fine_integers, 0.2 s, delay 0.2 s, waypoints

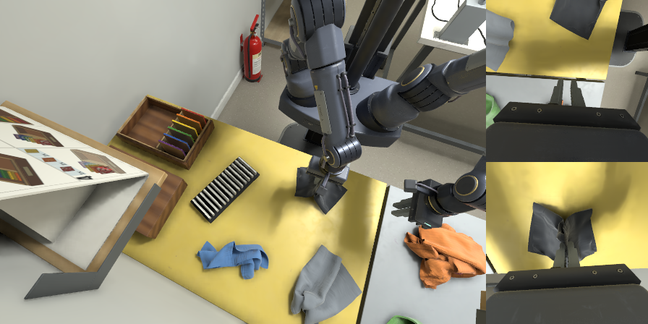R 404 21 60, 0 0 -100, 5 -100 0, 3. L 425 243 132, 0 -18 -98, -100 1 0, 14. Base. Camera 740 -70 801, -36 -21 -91, -43 90 -4
40397,2149,6046,31403,773,-71,349,42525,24307,13228,21222,-21340,1918,1398,0,0,0

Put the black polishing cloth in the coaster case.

40450,2130,6449,31361,762,-12,477,42551,24277,13220,21178,-21417,2108,1398,14,78,-5
